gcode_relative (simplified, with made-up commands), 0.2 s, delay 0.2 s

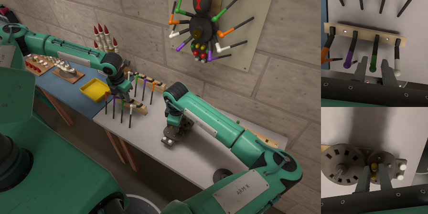R 511 -61 82, 0 0 -100, -97 -25 0, 18. L 501 221 125, 4 0 -100, -1 -100 0, 30. Base. Camera 103 -323 801, 50 41 -76, 56 -82 -8

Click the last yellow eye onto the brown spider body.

T1 G91 G1 X0.5 Y-0.3 Z0.6
